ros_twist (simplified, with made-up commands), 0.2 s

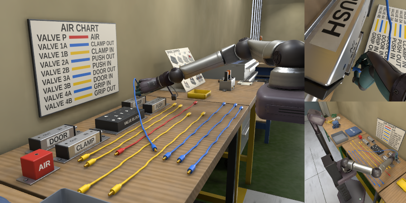R 778 -171 57, 81 -37 -46, 42 91 0, 1, tips 12 36 106, 18 58 110, 7 45 62, -10 43 56, -22 42 50. Base. Camera 46 1050 366, 46 -86 -24, -88 -47 -2

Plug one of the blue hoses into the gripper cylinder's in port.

twist: {linear: {x: -0.002, y: -0.003, z: 0.007}, angular: {x: 0.00, y: 0.00, z: 0.00}}
gripper: {position: 0.000}
thumb: {thumb_x: 0.000, thumb_y: 0.000, thumb_z: 0.000}
index: {index_x: 0.000, index_y: 0.000, index_z: 0.000}
middle: {middle_x: 0.000, middle_y: 0.000, middle_z: 0.000}
ring: {ring_x: 0.000, ring_y: 0.000, ring_z: 0.000}
little: {little_x: 0.000, little_y: 0.000, little_z: 0.000}
cmd_vel: {linear: {x: 0.000, y: 0.000}, angular: {z: 0.00}}
